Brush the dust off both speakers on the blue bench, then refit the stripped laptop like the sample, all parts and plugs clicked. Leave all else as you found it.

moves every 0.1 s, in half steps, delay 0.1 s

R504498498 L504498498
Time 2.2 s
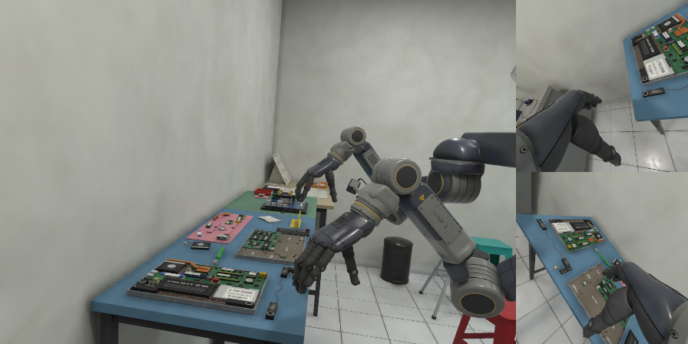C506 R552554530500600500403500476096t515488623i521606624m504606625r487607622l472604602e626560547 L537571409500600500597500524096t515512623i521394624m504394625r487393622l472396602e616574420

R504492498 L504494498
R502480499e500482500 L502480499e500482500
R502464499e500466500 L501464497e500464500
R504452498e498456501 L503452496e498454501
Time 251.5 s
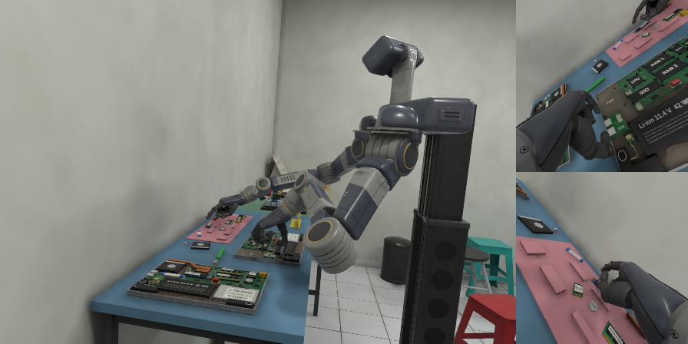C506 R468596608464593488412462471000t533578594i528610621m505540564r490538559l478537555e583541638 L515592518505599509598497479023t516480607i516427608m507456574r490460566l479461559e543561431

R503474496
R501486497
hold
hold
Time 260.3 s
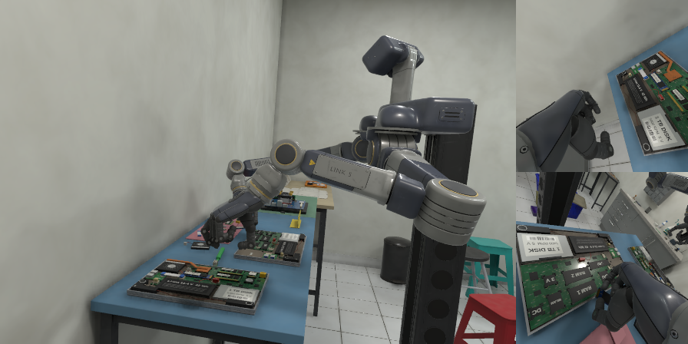C506 R500593566501600499556499417008t518530607i518563608m506544565r490541558l478541552e548530619 L488567431500600500600500502023t516480607i516427608m507456574r490460566l479461559e583532397

R547500465497436499500e471496465
R547500465497436499500e474496466
R545504466498438501500e474494466
R541510470500444500500
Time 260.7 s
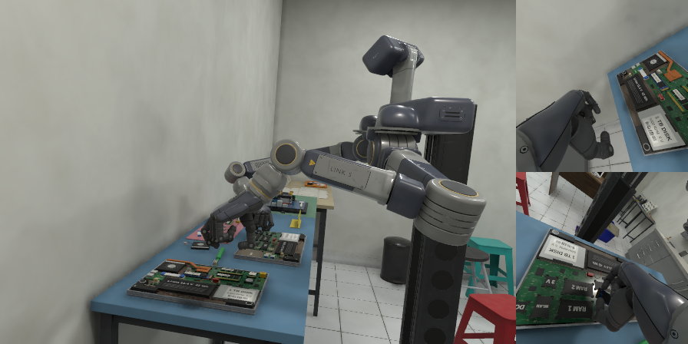C506 R509593559502600498586498448008t518530607i518563608m506544565r490541558l478541552e544529614 L488567431500600500600500502023t516480607i516427608m507456574r490460566l479461559e583532397

R529520481500462500500
R518528491500480500500
R508524498
R503514501
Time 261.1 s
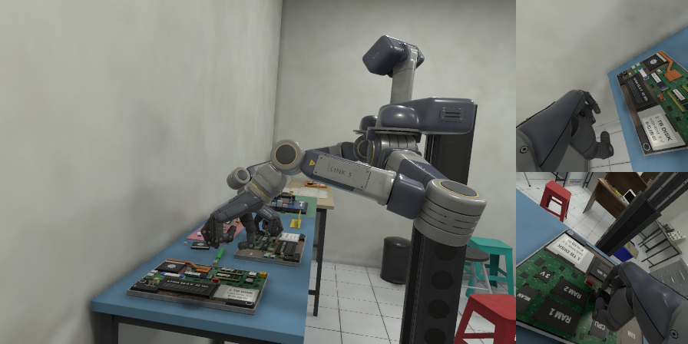C506 R515598555502600499597498477008t518530607i518563608m506544565r490541558l478541552e540531608 L488567431500600500600500502023t516480607i516427608m507456574r490460566l479461559e583532397

hold
R502500499
R502500499
hold
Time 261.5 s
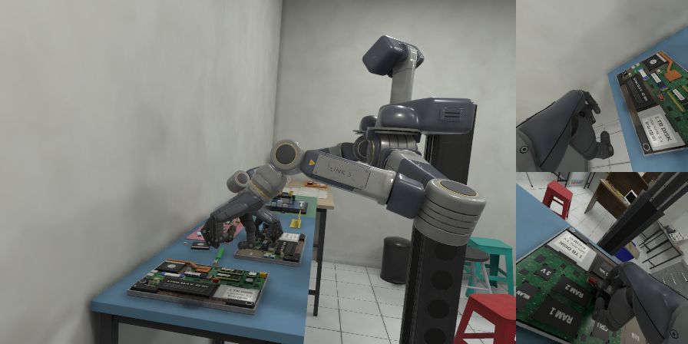C506 R515599554502600499597498477008t518530607i518563608m506544565r490541558l478541552e540531607 L488567431500600500600500502023t516480607i516427608m507456574r490460566l479461559e583532397

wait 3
R502500504 L502498504
R503500505 L503498505
hold
hold
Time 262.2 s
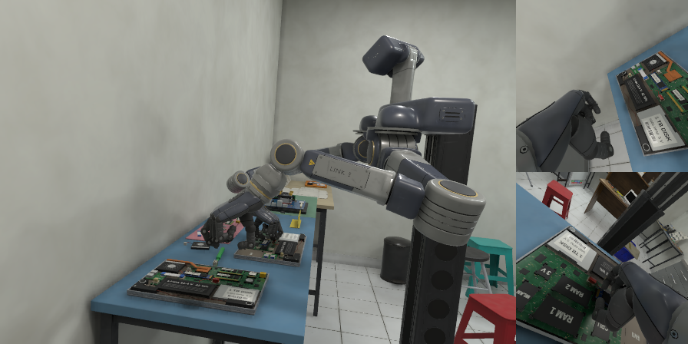C506 R515600555502600499597498477008t518530607i518563608m506544565r490541558l478541552e541532608 L488567431500600500600500502023t516480607i516427608m507456574r490460566l479461559e583532397

hold
R500504500504492498500
R500510500507488496500
R500510500507492496500
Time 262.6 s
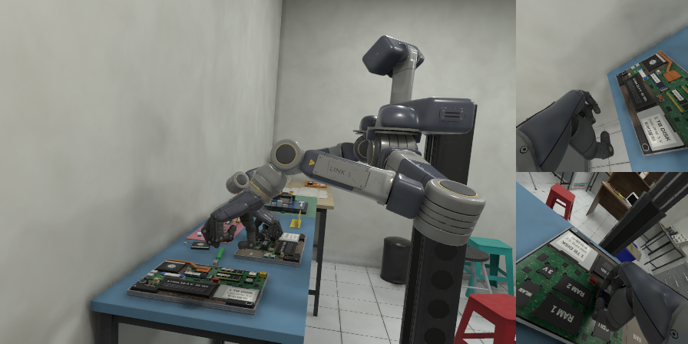C506 R515601555503600502598497481008t518530607i518563608m506544565r490541558l478541552e539532605 L488567431500600500600500502023t516480607i516427608m507456574r490460566l479461559e583532397

hold
hold
R504500503 L504496503
hold
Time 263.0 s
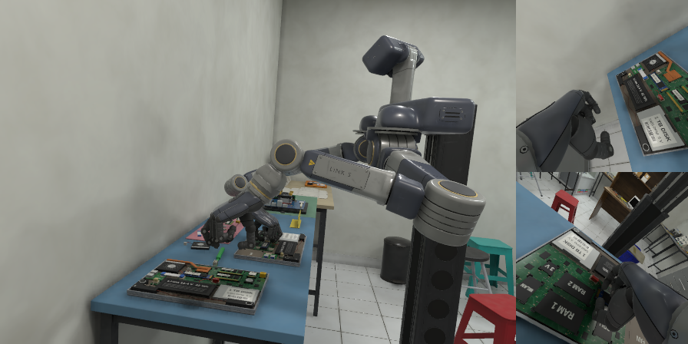C506 R515601555504600503598496483008t518530607i518563608m506544565r490541558l478541552e538532604 L488567431500600500600500502023t516480607i516427608m507456574r490460566l479461559e583532397

hold
Rt500502499i500496499r500501500
Rt500501500i500499500
Rt500499500i500501500r500499500
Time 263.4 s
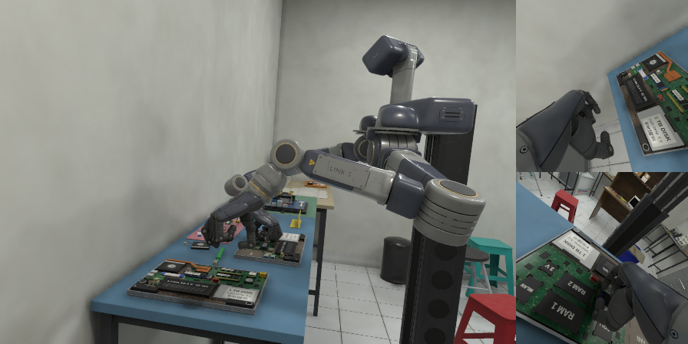C506 R515601555504600503598496483008t518530607i518563608m506544565r490542558l478541552e539532604 L488567431500600500600500502023t516480607i516427608m507456574r490460566l479461559e583531397

Rt500498500i500502500r500499500
Rt500496501i500504500
Rt500497500m500499504r500500502l500500502
Rm500500506l500499503
